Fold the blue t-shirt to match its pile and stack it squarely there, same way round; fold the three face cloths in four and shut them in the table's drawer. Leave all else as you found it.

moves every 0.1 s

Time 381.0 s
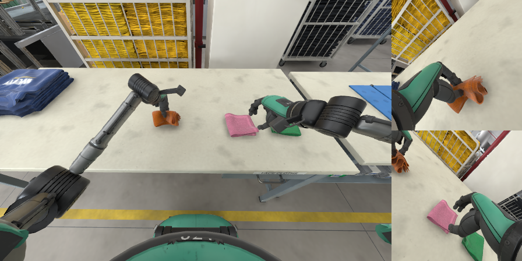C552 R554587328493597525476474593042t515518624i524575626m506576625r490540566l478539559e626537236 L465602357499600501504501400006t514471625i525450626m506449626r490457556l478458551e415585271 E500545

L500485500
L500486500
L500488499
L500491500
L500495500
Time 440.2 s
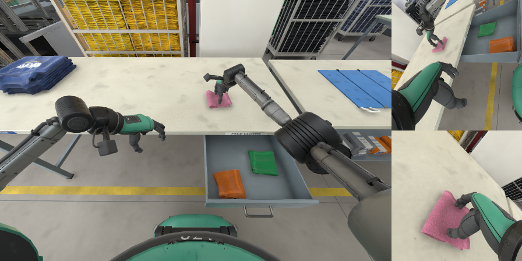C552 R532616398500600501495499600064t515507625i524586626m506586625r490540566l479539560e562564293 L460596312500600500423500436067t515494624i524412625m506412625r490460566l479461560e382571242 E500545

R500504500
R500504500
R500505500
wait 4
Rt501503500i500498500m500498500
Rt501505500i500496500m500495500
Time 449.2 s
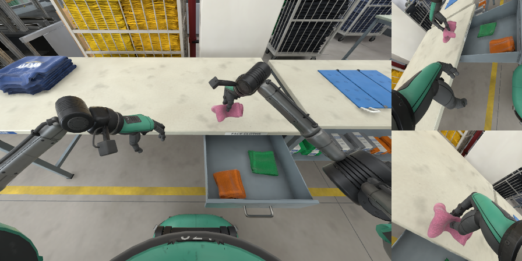C552 R533596356500600504498496600008t513525625i525548625m507549626r490543556l478542551e592575273 L460596312500600500423500436067t515494624i524412625m506412625r490460566l479461560e382571242 E500545

R501502471501501500500
R502503471501501500500
R502504471
R502505471501501500500e514500484
R501505471501501500500
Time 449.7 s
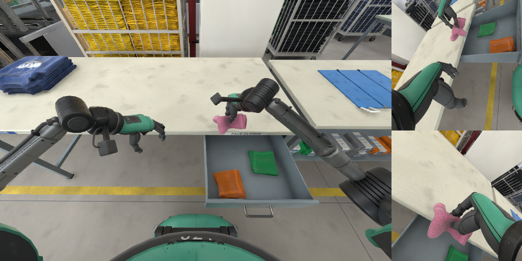C552 R534597341500600507499493600008t513525625i525548625m507549626r490543556l478542551e599577264 L460596312500600500423500436067t515494624i524412625m506412625r490460566l479461560e382571242 E500545

R501507471501501500500
R502508472501501500500
R503512474502501500500
R503516477502500500500
R502521480502500500500
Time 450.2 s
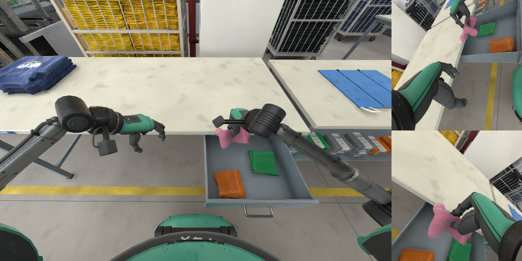C552 R535603327499600510501490600008t513526625i525548625m507549627r490543556l478542551e605577253 L460596312500600500423500436067t515494624i524412625m506412625r490460566l479461560e382571242 E500545

R502524484502500499500
R502527487502500499500
R501528490502500500500
R501529494502500500500
R500529498502500500500
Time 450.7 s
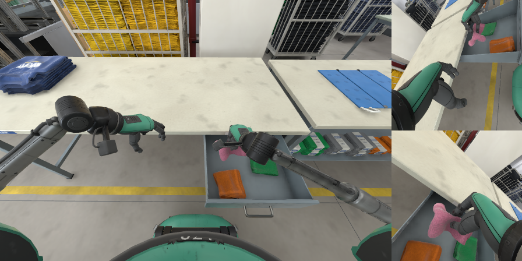C552 R535616321500599513501487599008t513526625i525548625m507549627r490543556l478542551e608579245 L460596312500600500423500436067t515494624i524412625m506412625r490460566l479461560e382571242 E500545

R500529501502500500500e499503494
R500529504
R501529506
R500529506501500500500
R499528507
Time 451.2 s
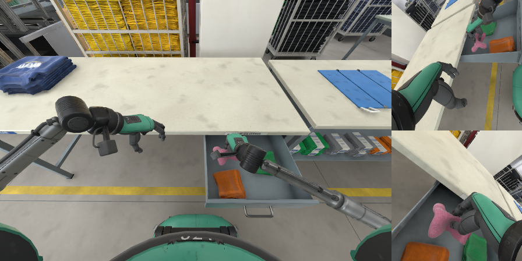C552 R535632323500599515501485599008t513526625i525548625m507549627r490543556l478542551e606582243 L460596312500600500423500436067t515494624i524412625m506412625r490460566l479461560e382571242 E500545

R500527508
R500526508500500501500
R500523508499500501500
R500518507
R500513506
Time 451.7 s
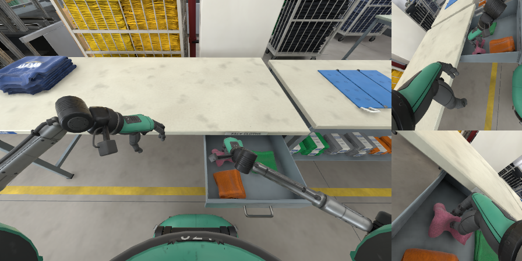C552 R535644327499599514501486599008t513526625i525548625m507549627r490543556l478542551e601586243 L460596312500600500423500436067t515494624i524412625m506412625r490460566l479461560e382571242 E500545

R500508503
R500503501500500500500
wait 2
Rt506539486i493485493m497483489
Rt504528492i497496498m499495495r500499502l500499501
Rt502503499i500518502m500520501r500498505l501499503
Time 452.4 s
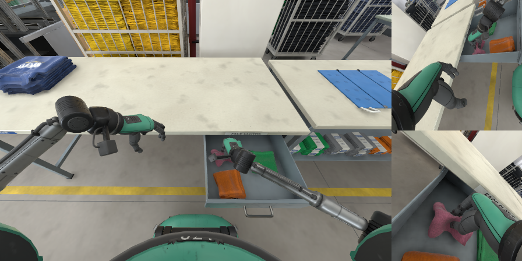C552 R535646328499599514501486599008t513526625i525548625m507550627r490543556l478542551e600586243 L460596312500600500423500436067t515494624i524412625m506412625r490460566l479461560e382571242 E500545

Rt502484500i500531502m500536501r500496507l501498507
Rt502478499i499533498m499529498r500498507l500499505
Rt501479499i498522498m499519497r500499505l500499503
Rt500492499i498511498r500501503l500500502
Rr500500502
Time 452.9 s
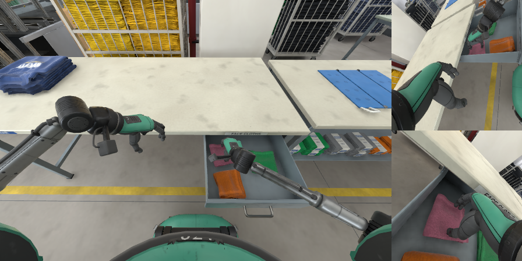C552 R535646328499599514501486599063t515507624i523585625m506585625r490540565l478539557e601586243 L460596312500600500423500436067t515494624i524412625m506412625r490460566l479461560e382571242 E500545

Rt500501500i500501500l500500502
Rm500499500
hold
hold
Rl501500501
hold
R500499500500500499500
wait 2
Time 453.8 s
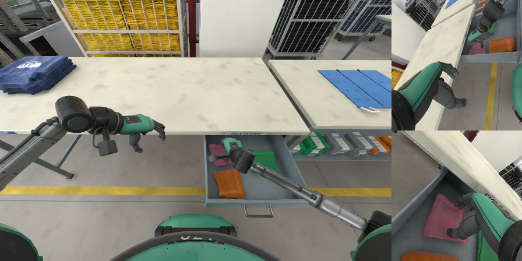C552 R535646328500599514501486599062t515508624i523586625m506585625r490540566l479539560e600586243 L460596312500600500423500436067t515494624i524412625m506412625r490460566l479461560e382571242 E500545

hold
hold
hold
hold
hold
R500499501
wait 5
R500495498
R500489496
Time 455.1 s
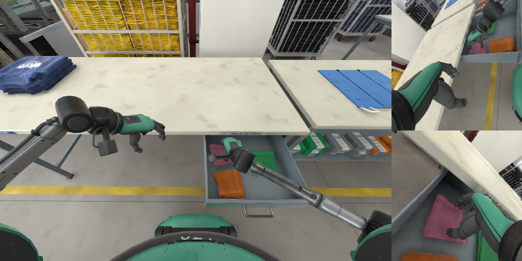C552 R535645328500599514501486599062t515508624i523586625m506585625r490540566l479539560e600586243 L460596312500600500423500436067t515494624i524412625m506412625r490460566l479461560e382571242 E500545

R501481493
R501475491501500500500e511490499
R503469490502500500500e514487499
R505466489503500500500
R508465488503500500500
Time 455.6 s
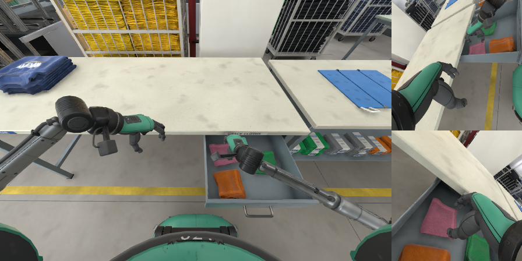C552 R537632324500599517501483599062t515508624i523586625m506585625r490540566l479539560e606581242 L460596312500600500423500436067t515494624i524412625m506412625r490460566l479461560e382571242 E500545

R511466488504500500500
R515468488505500500500
R519472486507500500500
R526479485509500500500
R531487483510500500500
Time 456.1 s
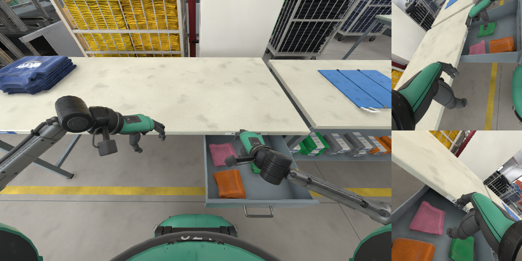C552 R545617317500596527501473596062t515508624i523586625m506585625r490540566l479539560e617567235 L460596312500600500423500436067t515494624i524412625m506412625r490460566l479461560e382571242 E500545

R534492483511500500500
R535495484512500499500
R535496485512500499500
R534497485512500500500
R533498482513500500500
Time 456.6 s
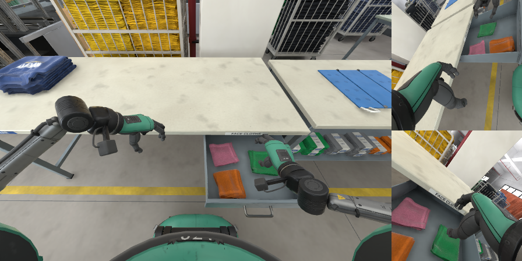C552 R563614309501589546500454589062t515508624i523586625m506585625r490540566l479539560e627538231 L460596312500600500423500436067t515494624i524412625m506412625r490460566l479461560e382571242 E500545

R532499479514500500500
R527500474514500500500
R523501470513500500500
R519503466512501500500
R517504465512501500500
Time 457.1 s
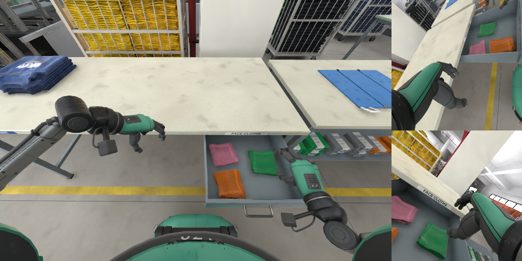C552 R576613296501576565500435576062t515508624i523586625m506585625r490540566l479539560e626527233 L460596312500600500423500436067t515494624i524412625m506412625r490460566l479461560e382571242 E500545

R514505464511500500500
R511505463510500500500
R508505466508500500500
R505505470507501500500
R503504477505501500500
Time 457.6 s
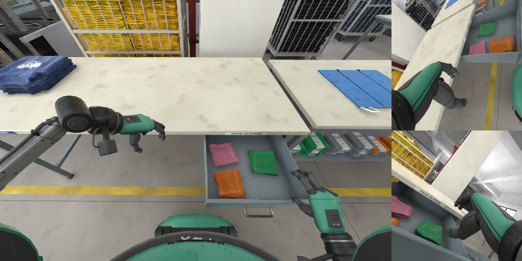C552 R581615279501564577500423564062t515508624i523586625m506585625r490540566l479539560e627534229 L460596312500600500423500436067t515494624i524412625m506412625r490460566l479461560e382571242 E500545

R501503484504500500500
R501502492
hold
hold
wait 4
R501500501
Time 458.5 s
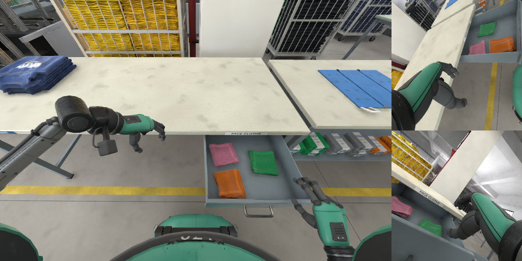C552 R581616274501562579500421562062t515508624i523586625m506585625r490540566l479539560e627536227 L460596312500600500423500436067t515494624i524412625m506412625r490460566l479461560e382571242 E500545

hold
hold
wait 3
R499499500
Re501501497
hold
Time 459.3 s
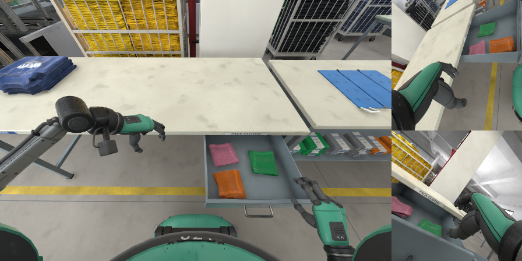C552 R581616275501562579500421562062t515508624i523586625m506585625r490540566l479539560e627537227 L460596312500600500423500436067t515494624i524412625m506412625r490460566l479461560e382572242 E500545

R500500500
Re501501499
Re501500498
Re501500498
Re501500498
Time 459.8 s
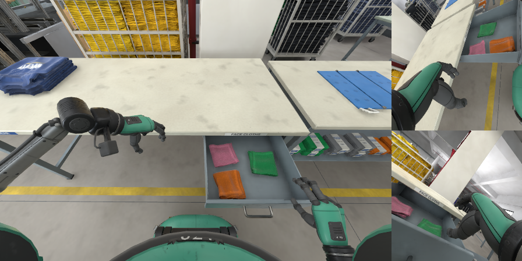C552 R581617275501562579500421562062t515508624i523586625m506585625r490540566l479539560e627537227 L460596312500600500423500436067t515494624i524412625m506412625r490460566l479461560e382572242 E500545

Re501501498
Re501500498
Re501500498
R500499503498500500500e501496496
R499498508496500500500e500490491
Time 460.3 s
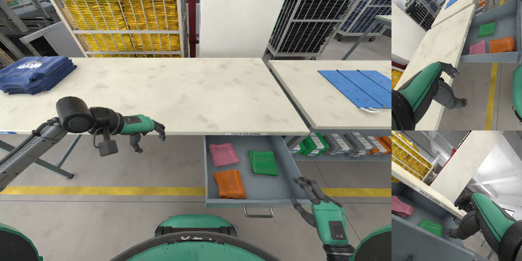C552 R581616275501563578500422563062t515508624i523586625m506585625r490540566l479539560e627536225 L460596312500600500423500436067t515494624i524412625m506412625r490460566l479461560e382571242 E500545

R499497515492500500500
R498496521489500500500
R497496526486500500500
R496495530484500500500
R496495532482500500500
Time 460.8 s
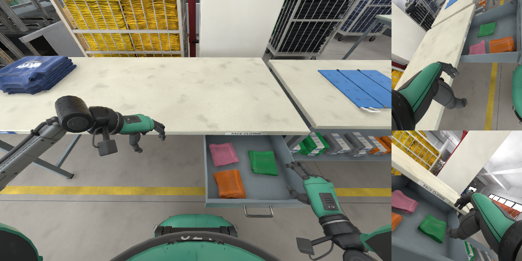C552 R580615287501579561500439579062t515508624i523586625m506585625r490540566l479539560e626526220 L460596312500600500423500436067t515494624i524412625m506412625r490460566l479461560e382571242 E500545

R497496532482500500500
R497497532482500500500
R496498531482500500500
R493498525484498500500
R493500517486494500500
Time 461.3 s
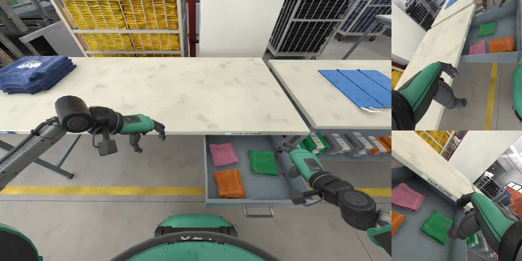C552 R578615301500594535498465594062t515508624i523586625m506585625r490540566l479539560e626522218 L460596312500600500423500436067t515494624i524412625m506412625r490460566l479461560e382571242 E500545

R494502510489489500500
R496504506493486499500
R498506503496484499500
R499507502497483499500
R499507503497482499500
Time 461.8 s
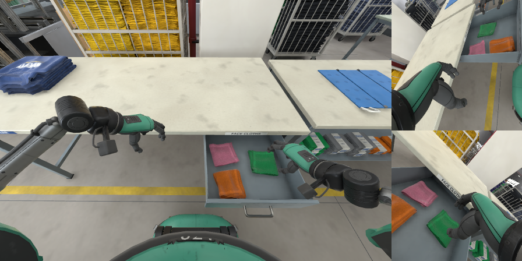C552 R576618303494597524472476593062t515508624i523586625m506585625r490540566l479539560e626521220 L460596312500600500423500436067t515494624i524412625m506412625r490460566l479461560e382571242 E500545

R498507502497482499500
R498507502498483499500
R498508502499483500500
R497508502499483500500
R497508501499482499500
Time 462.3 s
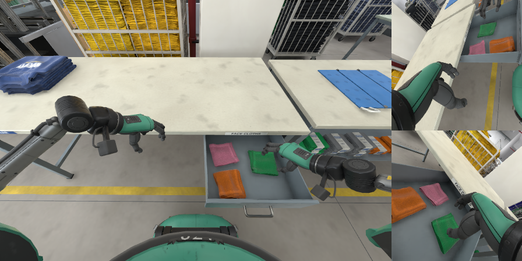C552 R575622304488598518445479581062t515508624i523586625m506585625r490540566l479539560e626524222 L460596312500600500423500436067t515494624i524412625m506412625r490460566l479461560e382571242 E500545

R496508501500482500500
R496509501500482501500
R496509501501483501500
R496511499502483502500
R496511499503483504500
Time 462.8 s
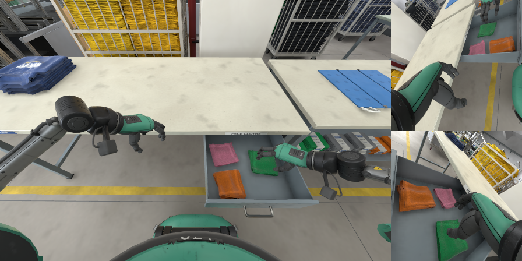C552 R572627304481597515423476559062t515508624i523586625m506585625r490540566l479539560e627531226 L460596312500600500423500436067t515494624i524412625m506412625r490460566l479461560e382571242 E500545

R496510500503483505500
R496510500503484505500
R495511499503484506500
R495511499504485508500
R496511499504485509500
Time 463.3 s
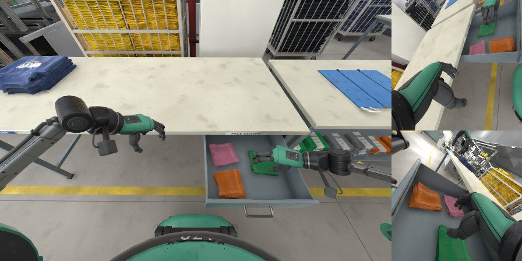C552 R569632303465593514413462533062t515508624i523586625m506585625r490540566l479539560e626539233 L460596312500600500423500436067t515494624i524412625m506412625r490460566l479461560e382571242 E500545

R496510499503486508500
R496510499502488507500
R497507499501491506500
R498505499501493505500
R499503500
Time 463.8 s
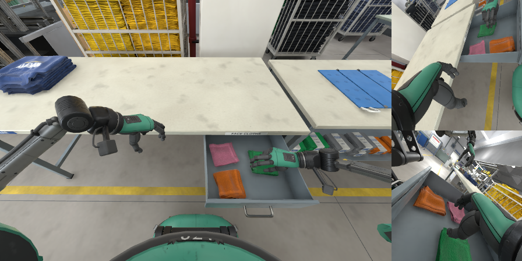C552 R568636302453588509414452516062t515508624i523586625m506585625r490540566l479539560e624547240 L460596312500600500423500436067t515494624i524412625m506412625r490460566l479461560e382571242 E500545

R499502500500499501500
hold
hold
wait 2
R498498499500499498500t500504500i500496500m500496500
R494496499499497497500t500507500i500497500m500497500l500500499
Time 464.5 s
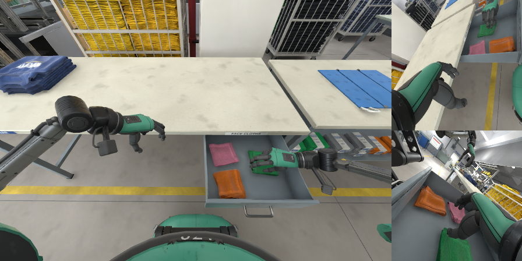C552 R567636302453588509414452516061t515509624i523585625m506584625r490540566l479539560e624547241 L460596312500600500423500436067t515494624i524412625m506412625r490460566l479461560e382571242 E500545

R489494499499495495500t500503500m500498500l500499500
R485493498499494493500t500505500i500497500m500498500
R480493496499493491500t500499500i500499500m500499500
R476493496499492489500i500499500
R474494497499492489500
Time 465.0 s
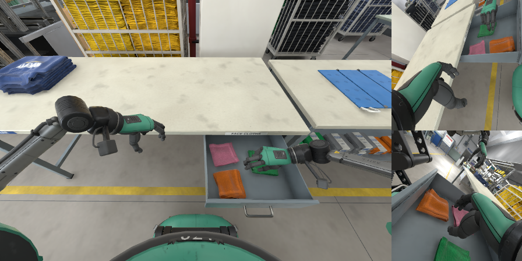C552 R559633301465594502407465506053t515513624i523581625m506581625r490540566l479539560e624546242 L460596312500600500423500436067t515494624i524412625m506412625r490460566l479461560e382571242 E500545

R472496497500492489500l500501500
R471499496500493488500
R469500496500493488500
R468502497501493489500
R469504497501494489500
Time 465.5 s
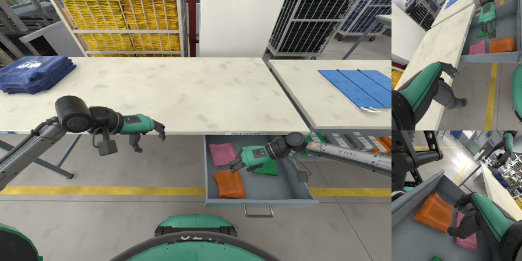C552 R545633299485599499401485493054t515512624i523581625m506581625r490540566l479539560e622548250 L460596312500600500423500436067t515494624i524412625m506412625r490460566l479461560e382571242 E500545

R472505497501495490500
R475504497501496492500
R481504497501497494500
R487503498501498496500
R494502499
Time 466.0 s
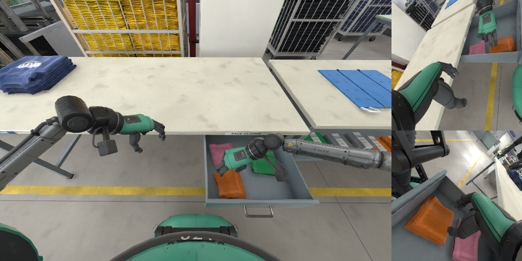C552 R534636298499600500401499487054t515512624i523581625m506581625r490540566l479539560e617551259 L460596312500600500423500436067t515494624i524412625m506412625r490460566l479461560e382571242 E500545

hold
R500500500500500500500
hold
Rt500503500i500497500m500498500
R500499498500500501500t500505500i500495500m500495500
R499499496499499502500t500505500
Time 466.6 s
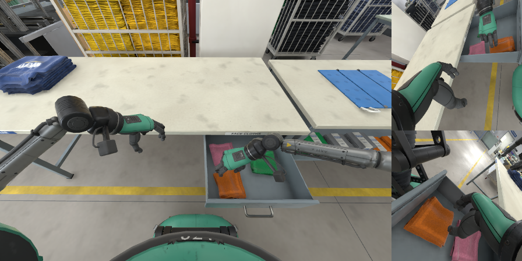C552 R534636298498600500401498486048t515515624i523578625m506578625r490540566l479539560e617551259 L460596312500600500423500436067t515494624i524412625m506412625r490460566l479461560e382571242 E500545

R499500493499499504500t500504500i500495500m500495500
R499501492499499505500t500504500i500495500m500496500
R498502489499499506500i500495500m500496500
R498502488499499507500t500504500i500495500m500496500
R498503488499499507500t500504500i500495500m500496500
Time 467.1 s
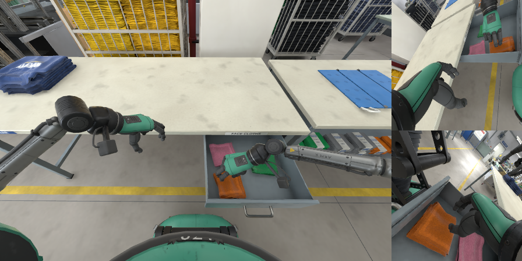C552 R532637293488599498402488485036t515520624i523570625m506572625r490540566l479539560e618552256 L460596312500600500423500436067t515494624i524412625m506412625r490460566l479461560e382571242 E500545

R498503488499499506500t500504500i500495500m500496500
R498504488499499506500t500504500i500495500m500496500
R499504488499499506500t500504500i500495500m500496500
R499504488499500505500t500504500i500495500m500496500
R499505487499500505500t500504500i500495500m500496500
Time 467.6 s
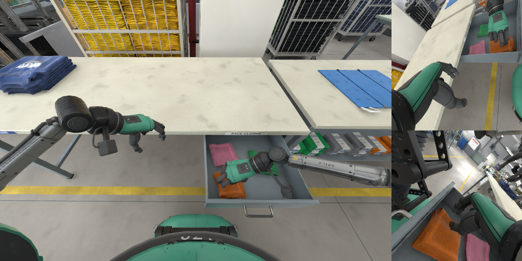C552 R531639287478598496404478484023t515526624i523563625m506565625r490540566l479539560e619553252 L460596312500600500423500436067t515494624i524412625m506412625r490460566l479461560e382571242 E500545

R499506488499500505500t500504500i500495500m500496500
R500507489499500504500t500504500i500495500m500496500
R499508491499500503500t499504500i500495500m500496500
R499510493499500503500t499504500m500496500
R499512496499500503500t500504500m500496500
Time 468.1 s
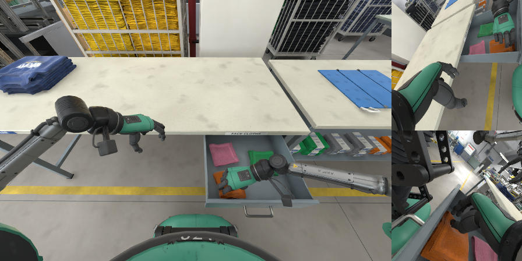C552 R530643282472596495406471484011t515532624i523556626m506559625r490540566l479539560e619555250 L460596312500600500423500436067t515494624i524412625m506412625r490460566l479461560e382571242 E500545

R499513498t500505500m500496500
R499512500500500501500t500505500
R499510500t500501500i500498500m500499500
R500507500t501507498i499495499m500497499r500500499l500500499
R499505500t501512496i499492498m500494498r500500497l500500497
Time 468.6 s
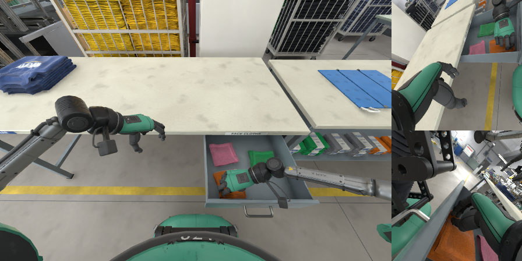C552 R530648281470595494406470484000t515539623i523552625m506555625r490540566l479539559e618559251 L460596312500600500423500436067t515494624i524412625m506412625r490460566l479461560e382571242 E500545

Rt501511497l501500497
R500501500t500505498m500497499r500500497
Rt500502500i500497499m500499500r500500497l501501498
Rt500501500i500498499m500500501l500500498
Rt500499501i500499500m500501501r500500497l500500498
Rr500501499l500500499
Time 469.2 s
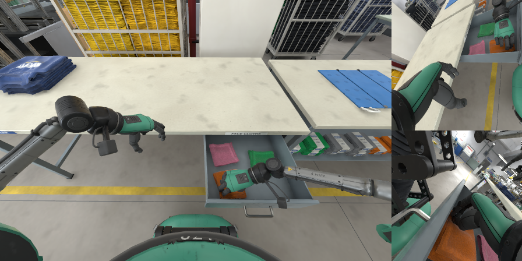C552 R530649282470595494406470484000t515541624i524551625m506552625r490540560l479540555e618559251 L460596312500600500423500436067t515494624i524412625m506412625r490460566l479461560e382571242 E500545

Rt500499500
Rr500501501l500500501
Rt500499500r500500502l500500502
Rr500500503
Rl500500502
hold
Rr500500501
Rt500499500l501499501
R499500499r500500501
R499501499
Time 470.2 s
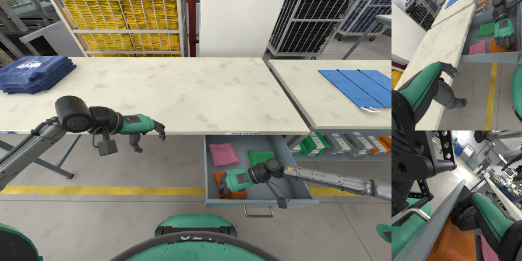C552 R530649281470595494406470484000t515539624i524550625m506553625r491540564l479539558e618559251 L460596312500600500423500436067t515494624i524412625m506412625r490460566l479461560e382571242 E500545

Ri500505500m500503500r500500502l500500502
R500502500
R500500500t500499501l500500501
hold
hold
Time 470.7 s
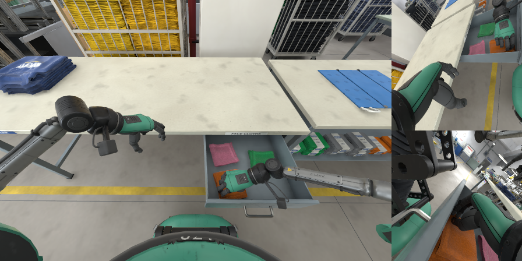C552 R530649281470595494406470484003t515538624i524555625m506556625r491540566l479539560e617559251 L460596312500600500423500436067t515494624i524412625m506412625r490460566l479461560e382571242 E500545

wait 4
R500501500
R499502500
R499502499
R499502499
hold
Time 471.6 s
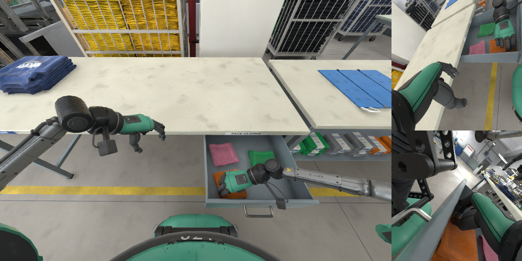C552 R529650281470595494406470484003t515538625i524555625m506556625r491540566l479539560e617560251 L460596312500600500423500436067t515494624i524412625m506412625r490460566l479461560e382571242 E500545

R499502500
hold
R499502500
Rt501501499
R499502500
